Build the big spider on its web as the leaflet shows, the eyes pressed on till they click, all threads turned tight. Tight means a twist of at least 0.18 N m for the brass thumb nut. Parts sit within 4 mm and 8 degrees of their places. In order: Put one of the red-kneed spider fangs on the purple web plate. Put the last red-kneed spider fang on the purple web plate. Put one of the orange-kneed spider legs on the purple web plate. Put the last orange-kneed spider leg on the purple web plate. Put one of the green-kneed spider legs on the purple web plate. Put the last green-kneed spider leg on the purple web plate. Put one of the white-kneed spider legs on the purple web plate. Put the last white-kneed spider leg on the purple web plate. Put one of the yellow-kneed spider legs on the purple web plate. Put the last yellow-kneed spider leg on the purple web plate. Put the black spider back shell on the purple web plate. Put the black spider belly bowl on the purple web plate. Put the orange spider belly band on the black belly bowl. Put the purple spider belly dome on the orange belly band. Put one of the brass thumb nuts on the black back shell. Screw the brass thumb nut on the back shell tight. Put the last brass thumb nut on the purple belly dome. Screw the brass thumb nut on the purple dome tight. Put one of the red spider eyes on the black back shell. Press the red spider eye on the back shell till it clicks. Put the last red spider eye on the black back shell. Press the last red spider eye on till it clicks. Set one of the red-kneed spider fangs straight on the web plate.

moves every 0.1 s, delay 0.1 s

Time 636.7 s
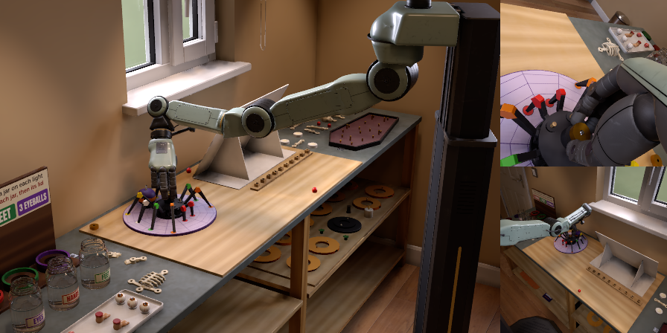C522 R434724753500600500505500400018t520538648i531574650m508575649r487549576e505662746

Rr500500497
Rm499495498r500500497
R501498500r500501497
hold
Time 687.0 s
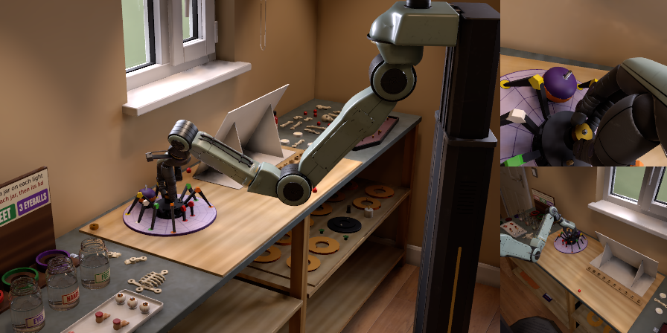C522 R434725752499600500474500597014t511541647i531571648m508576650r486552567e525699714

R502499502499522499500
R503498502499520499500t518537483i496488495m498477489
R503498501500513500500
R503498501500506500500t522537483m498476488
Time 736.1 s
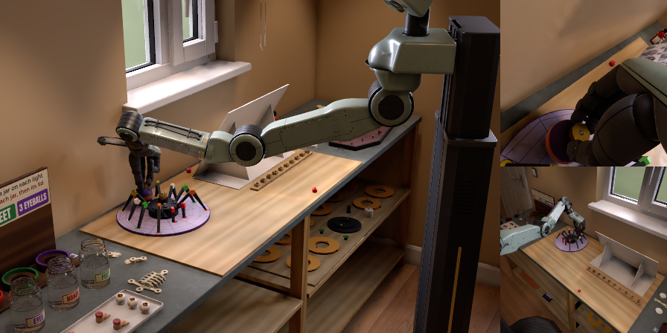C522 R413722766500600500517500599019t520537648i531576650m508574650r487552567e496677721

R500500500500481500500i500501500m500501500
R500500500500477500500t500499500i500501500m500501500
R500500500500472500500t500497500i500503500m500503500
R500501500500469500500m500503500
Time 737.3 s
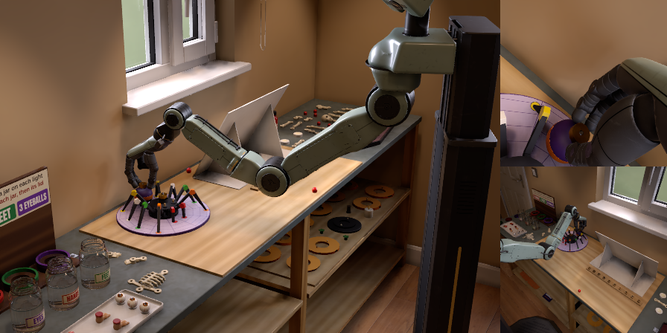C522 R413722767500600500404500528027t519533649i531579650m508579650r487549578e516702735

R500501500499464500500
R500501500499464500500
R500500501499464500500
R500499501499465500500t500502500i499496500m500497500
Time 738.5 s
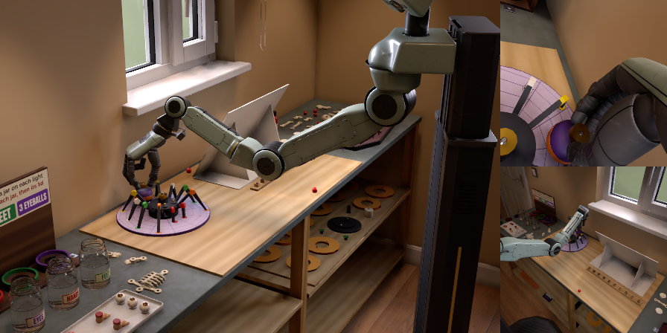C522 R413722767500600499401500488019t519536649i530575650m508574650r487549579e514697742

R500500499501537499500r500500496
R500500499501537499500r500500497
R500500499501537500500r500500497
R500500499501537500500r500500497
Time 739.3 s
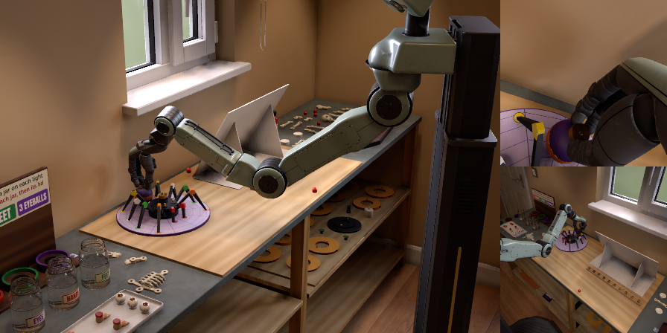C522 R413722767500600499451501587018t519537649i531574650m509574650r487550570e510699726

R499500499501537499500r500501497
R500500499501535499500
R499500499501532500500
R499500499501527500500
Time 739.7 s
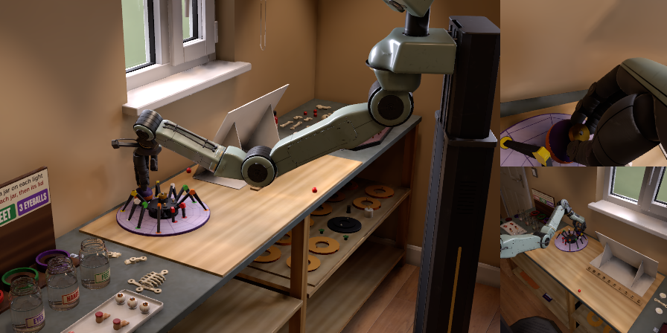C522 R413722766499600499495501600018t519537649i531574650m509573650r487551568e501687722

R499500499500521499500
R499500499500519499500
R499500499500515500500t502509498i499496499m499495498r500501500
R500500499500501500500t501503500i500499500m500499500r500501500
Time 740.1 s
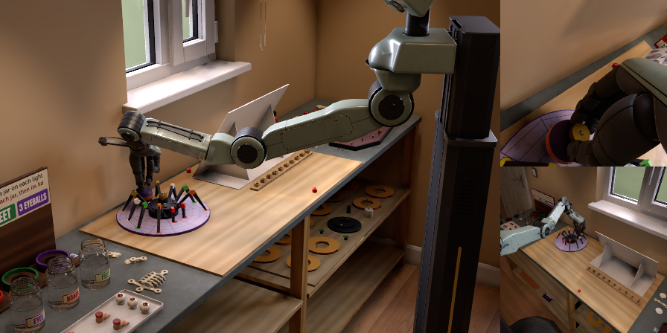C522 R413722766500600500523501597019t518537649i531574650m508574650r487551568e495673722

R500500499500488500500t500499500i500501500m501500500r500499500
R500500500500483500500m500501500r500499500
R500500500500480500500t500499500
R500500500500476500500t500499500i500501500m500501500
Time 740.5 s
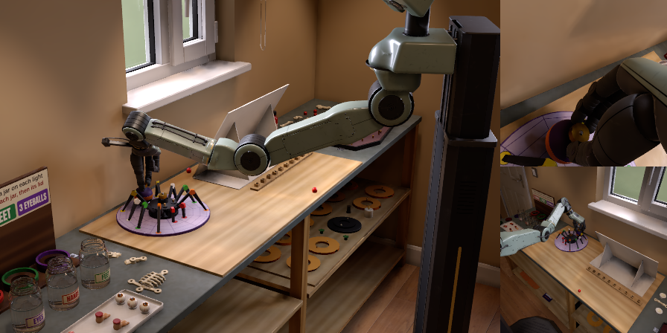C522 R413722766500600500500500600021t519535649i531576650m508575650r487551568e500684722

R500500500500472500500t500497500i500503500m500504500
R500500500500468500500i500504500m500505500
R501500500500465500500i500503500
R501501501500464500500r500500502
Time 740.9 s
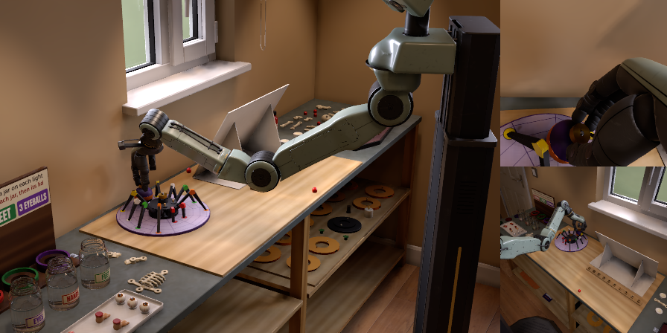C522 R413722766500600500448500585029t519532649i531580650m508580650r487551568e508697724

R500501501499464500500r500499506
R500500501499464500500r500499506
R501500501499464501500t501500500r500499507
R501500501499463501500m500499500r500499506
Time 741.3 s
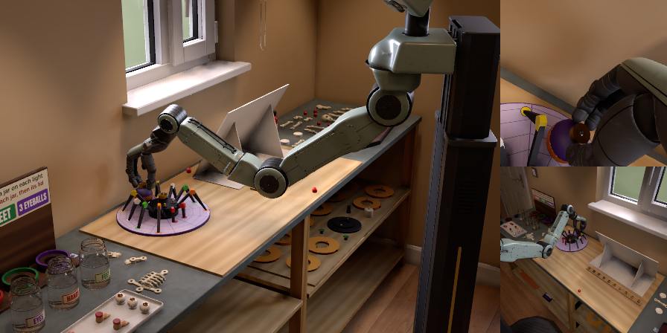C522 R413722766500600500414500551029t519532649i531580650m508580650r487549575e515703731

R500501501499463500500i500499500
R500500501499464500500
R500500501499464500500r500500501
R500500501499463500500r500500501
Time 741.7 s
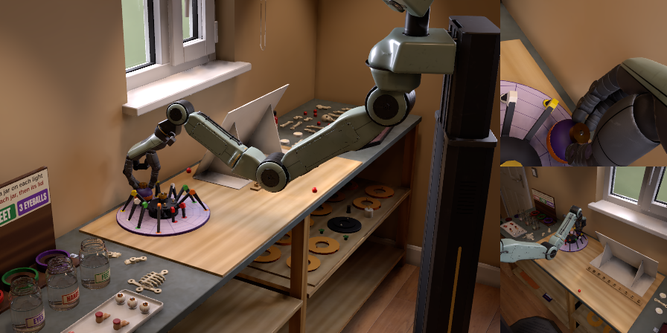C522 R413722767500600501400500491028t519532649i531579650m508579650r487549579e515699740

R500500501499464500500t500501500i500498500m500498500
R500500501499466499500t500505500i500494500m500494500
R500500500499469499500t500506500i500493500m500494500
R500499500499474500500t500505500i500493500m500493500
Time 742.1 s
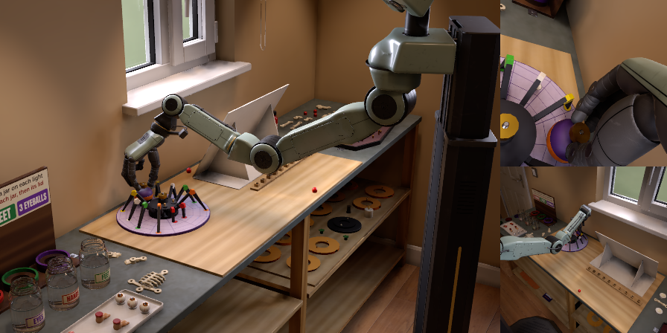C522 R413722767500600501414501448021t520535649i531575651m508575651r487549580e510686748

R501499500499486500500t500503499i500497499m500498499
R501499500499496500500t500508498i499496498m500496498r500500498
Rt501513496i499494497m499494496r500500496
Rt501513496i499493498
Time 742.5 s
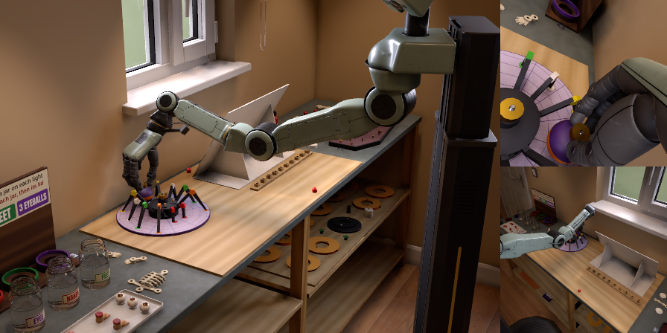C522 R413722767500600500422500438019t520536649i531574650m508574650r487549578e508681750

Rr500500496
Rt500512497r500500497
Rr500500497
Rr500501497
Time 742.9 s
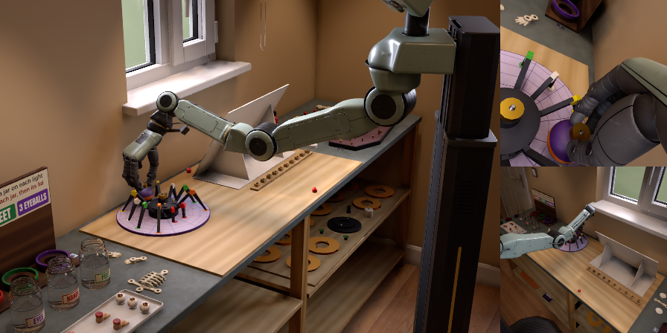C522 R413722767500600500422500438018t520537649i531574650m508574650r487549573e508681750

hold
Rr500501497
hold
Rr500501497
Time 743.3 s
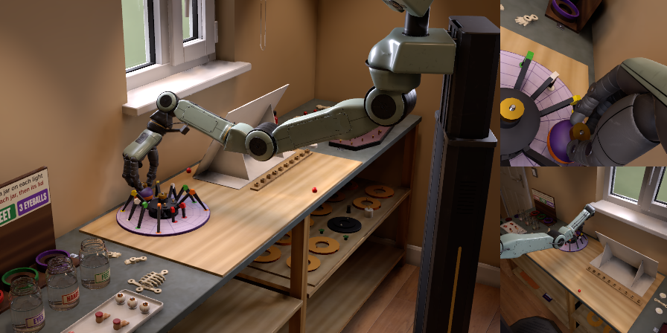C522 R413722767500600500421500438018t520537649i531574650m508574650r487550570e508681750

R501498500500507500500
R501498500500518500500
R500498500501525500500r500501499
R500498500501531500500
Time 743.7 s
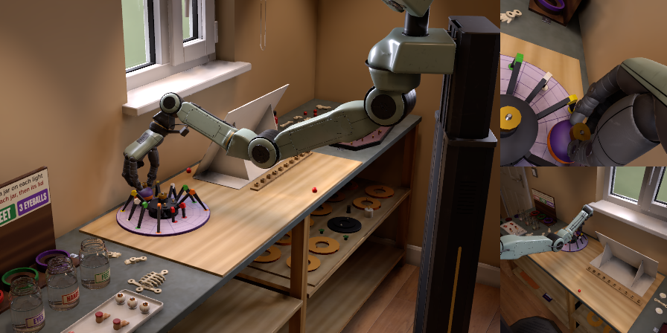C522 R413722767500600500409500458018t519537649i532573650m508575650r487551568e511690747

R500498500500535500500
R500499500500536500500
R500499499501536500500
R500498499501536500500
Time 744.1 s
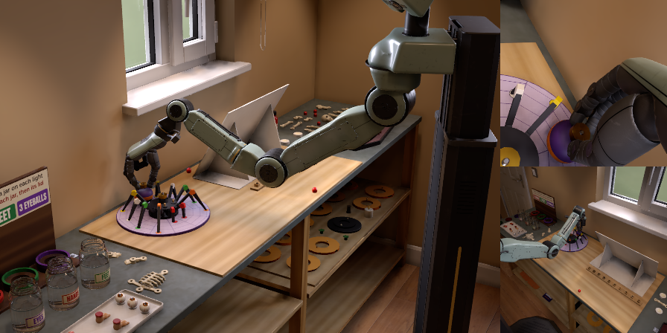C522 R413722767500600500402500517017t518537649i532573650m508574650r487552567e515700738

R500498500500536500500
R500499500500537500500
R500498499501537500500
R500498499501536499500t503512497i498493498
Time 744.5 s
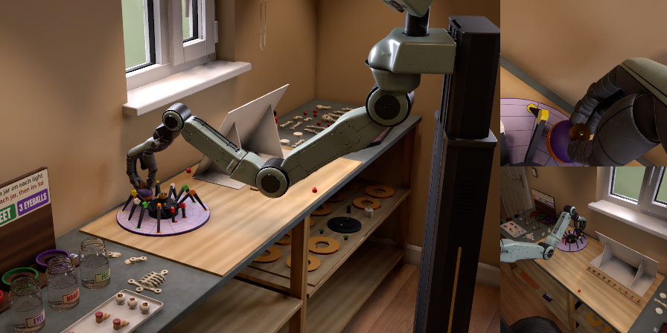C522 R413722766500600499426500567017t518537649i532573650m508574650r487552567e514702729

R500498499501536499500
R500498500501536500500
R500498500501536500500
R500498500500536499500
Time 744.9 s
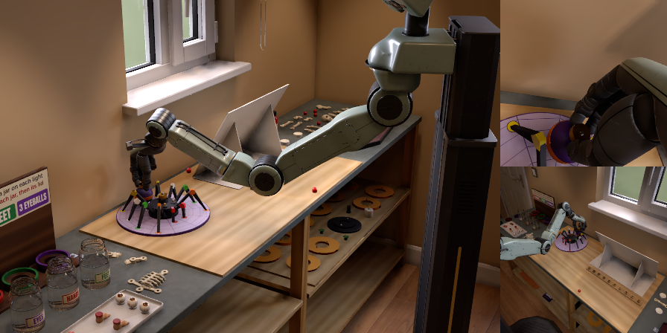C522 R413722766499600499465500594018t519537649i531573650m508574650r487552567e507695723

R500498499500534499500
R500498499501529500500
R500498500501523500500
R500498500500519500500
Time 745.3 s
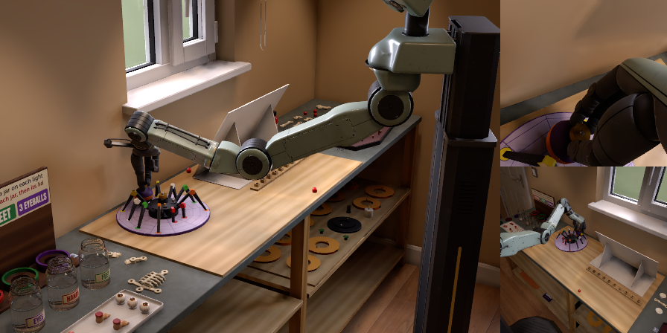C522 R413722766500600500513500599017t518537649i531573650m507574650r487552567e498681721

R500498500500517500500t503510497i498494498m500495499
R500498500500505500500t501504499i499498499m500498499
R501498500500491500500t500499500i501500500m500500499
R501498500500483500500i501500500m500500499
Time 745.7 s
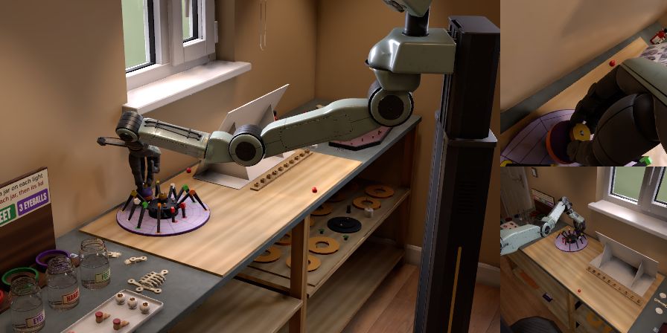C522 R413722766500600500517500599020t519536649i531574650m507575650r487552567e496677721

R501499500500480500500i500501500m500501500
R501500500500476500500t499500500m500501500
R501501500500471500500t500498499i499502499m500503500
R500501500500468500500t500496499i500504499m500504500
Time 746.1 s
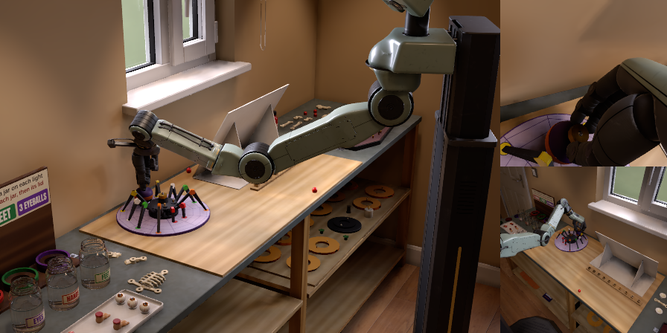C522 R413722766500600500474500597024t519534648i531576650m507577650r487552567e504691722

R500500500499466500500t500497500m500503500
R501500500499464500500i500503500r500499502
R501501500500463500500t500500501r500498506
R500501501500463500500t501501500r500497508
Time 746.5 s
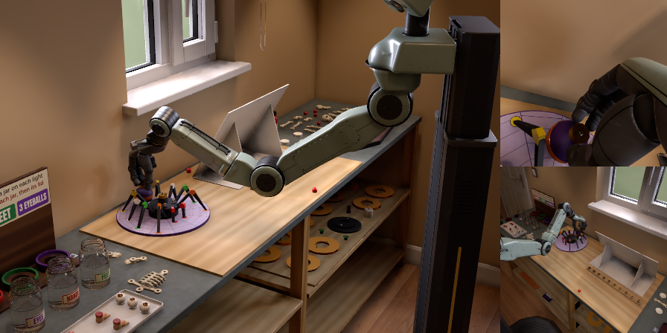C522 R413722766500600500432500574029t518532649i531580650m507579650r487550570e512701727

R500500501499464500500m501500500r500498508
R500500501499464500500r500499506
R501501501499463500500r500500504
R500501501499463500500
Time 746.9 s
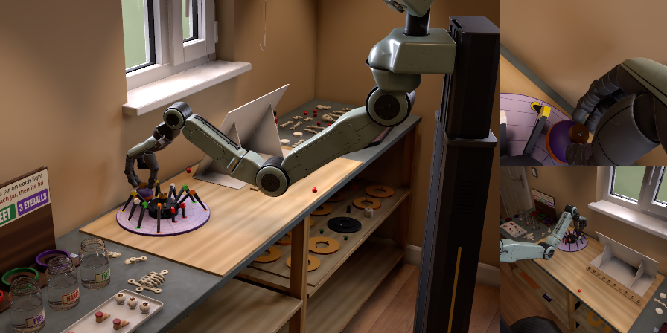C522 R413722767501600501404500527028t519533649i531580650m508579650r487548579e515702735

R500500501498464500500
R500500501498464500500
R500500501499464500500
R500500500499466500500t500503500i500496500m500497500
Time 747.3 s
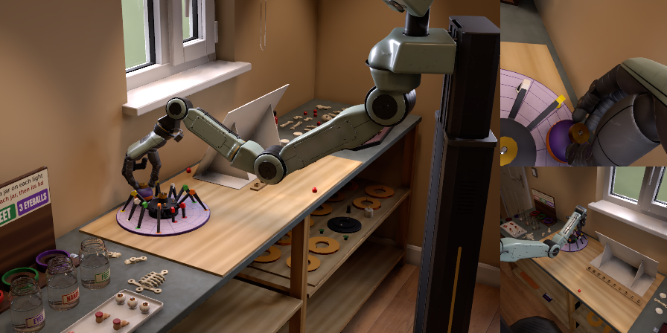C522 R413722767500600501404500472028t519533649i531580650m508579650r487548579e513694744

R500500500499469500500t500505500i500495500m500495500
R500500500499475500500i500495500
R501499500499496499500t500504500i500495500m500495500
R501499500499517499500t499500500i500499500m500499500
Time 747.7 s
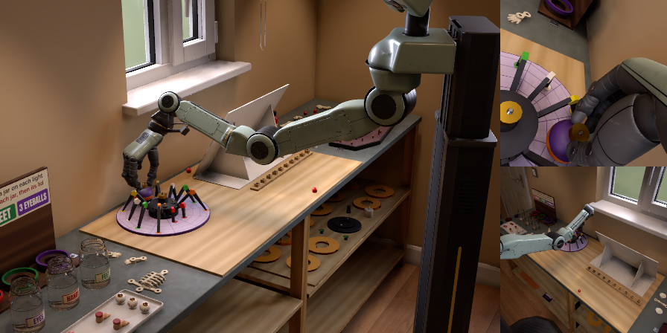C522 R413722767500600500417500444020t520536649i531575650m509576650r487548579e509684749

R501500499500528500500t500504499i499497499m499497499
R501501499501534500500t502509497i499496498m499495497r500500497
R500501500500537500500t502512496i499495498m499493497r500500496
R500500500500536500500t502511497i499495498
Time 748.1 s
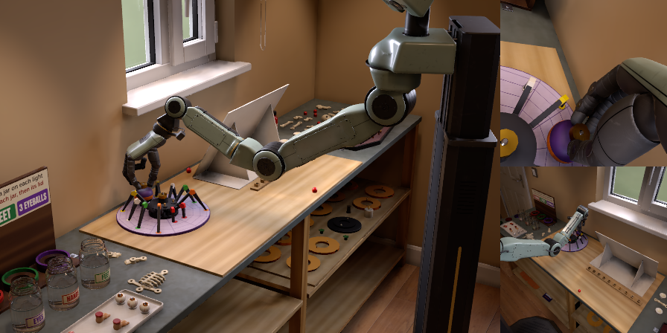C522 R413722767500600499401500490017t519538648i531574649m508575649r487548577e514697741

R500500500501536500500i499494499m500494498r500500497
R500500499501537500500r500500497
R500499499501536500500r500500497
R500500500500536500500r500501497
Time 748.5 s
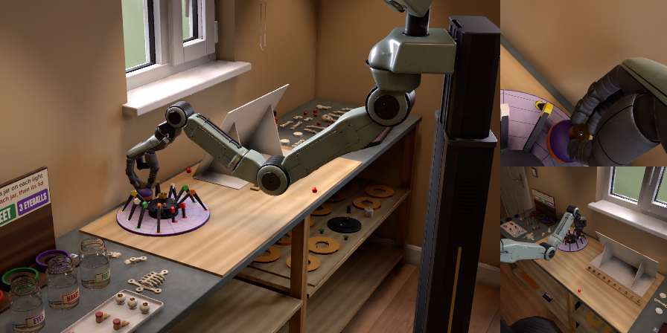C522 R413722766500600499410500544017t520538648i531574650m508574649r487548573e515703732

R500500500500536499500r500501497
R500500499501537499500
R500500499501537499500t501511497r500501497
R500499500501536500500
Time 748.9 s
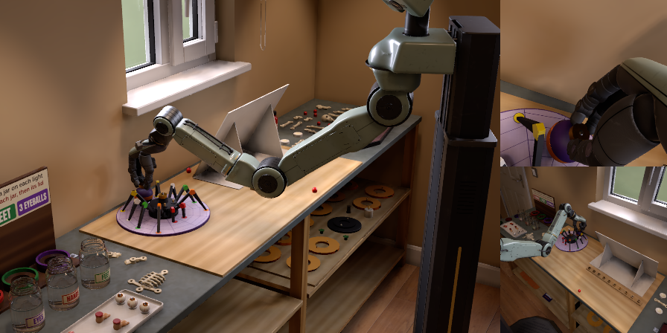C522 R413722766500600499453501588017t520538648i531574650m508574649r487550569e510699725

R500500500501535500500
R500500500500534499500r500502499
R500499500500532499500
R500500500500526500500
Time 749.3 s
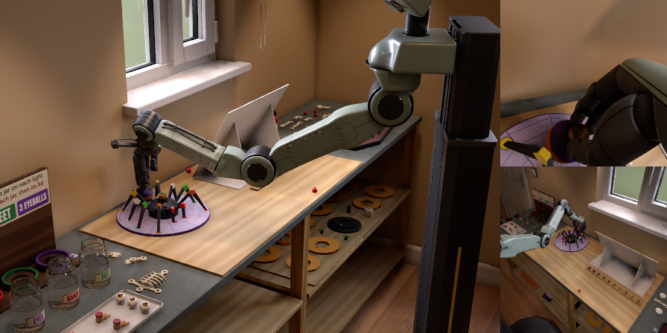C522 R413722766500600499502501600017t520538648i531574650m508574649r487552568e501686722

R500499500500520500500
R500499500500519500500
R500500500500513500500t500506499i499497499m500497499
R500499500500498499500t500501500i500499500m500499500
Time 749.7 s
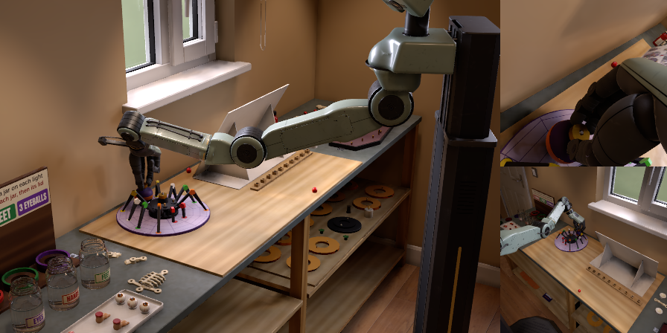C522 R413722766499600500524500597017t519538648i531574650m508574649r487552568e495673722

R500499500500486500500t500499500i500501500m500501500
R501500500500481500500
R501500500500478500500i500501500m500501500
R500500500500473500500t500499500i500501500m500501500
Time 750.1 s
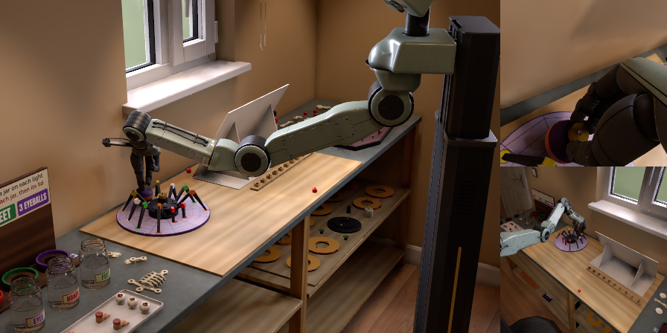C522 R413722766500600500497500600020t520536648i531576650m508575650r487552568e500686722

R500500500500469500500t500497500i500503500m500504500
R500500500500466500500
R501500501500465500500r500500501
R501501501499464500500i500502500r500498505
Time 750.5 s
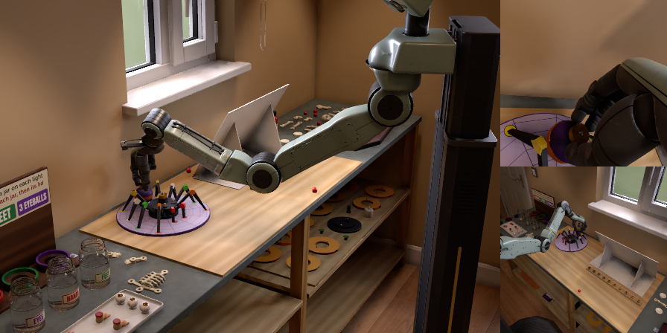C522 R413722766501600500449500586026t520533648i531578650m508579650r487552568e509698725

R501501501499464500500r500499506
R500500500499464501500i499501500r500499506
R500500500499463501500r500499506
R500500501499463500500r500498505
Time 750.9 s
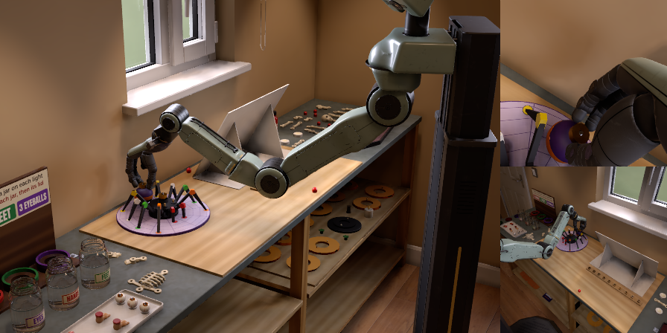C522 R413722766500600500411500546027t520533648i531580650m508579650r487550575e515703732

R500501501499464500500r500498504
R500500501499464500500
R500500501499464500500
R500500501499464500500
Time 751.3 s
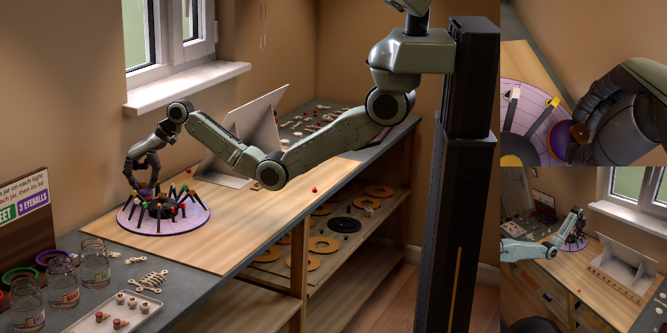C522 R413722767500600501400500493027t520533648i530580650m508579650r487548579e515698740

R500500501499464500500t500501500i500497500m500498500
R500500500498467499500t500504500i500494500m500495500
R500499500498471499500i500494500
R500499500499479500500t500504500i500493499m500495500
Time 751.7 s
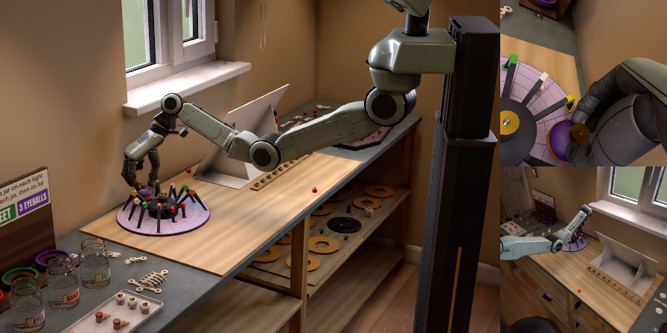C522 R413722767501600500416501445021t520536648i531576651m508575650r487548579e509685749

R501499500500490500500t500503500i500499499m500495500
Rt500502499i500496499m500499499
Rt500506498i499495498m500498498r500501498
Rt501510497i499492498m500495497r500500496
R500500500500506500500t501511497
